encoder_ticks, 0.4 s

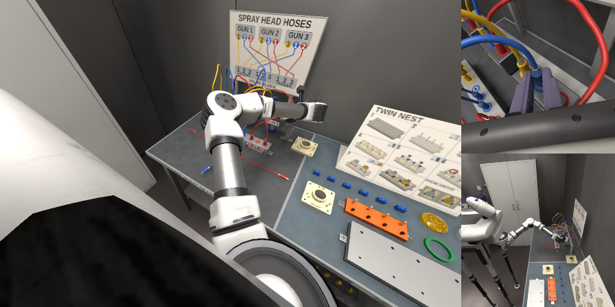R joints -48 106 105 92 136 85 -105, 906 196 182, 53 70 -48, 80 -60 0, 13. Torso joints 666. Base. Camera 235 42 595, 56 36 -74, 53 -85 0
1501,3252,3248,3097,3593,3013,855,13,666,0,0,2048

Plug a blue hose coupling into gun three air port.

1503,3243,3255,3094,3596,3009,853,0,665,0,0,2048
